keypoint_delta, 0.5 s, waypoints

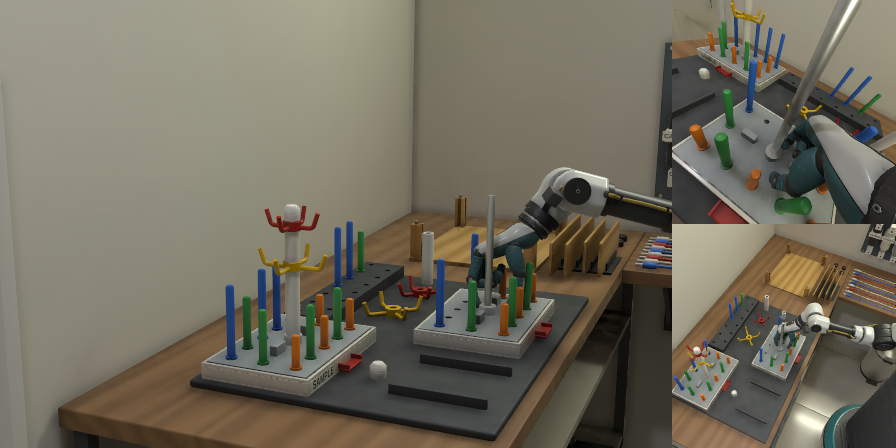R 262 486 1579, -9 95 -31, -98 -1 22, 24, tips 15 20 125, 15 73 126, 6 44 74, -10 40 66, -22 40 59. Base. Camera 541, 0 22 98, 100 0 0

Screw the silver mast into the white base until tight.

R487501502521499512529499483t500501500i500499500m500500500l501499501 B500500500
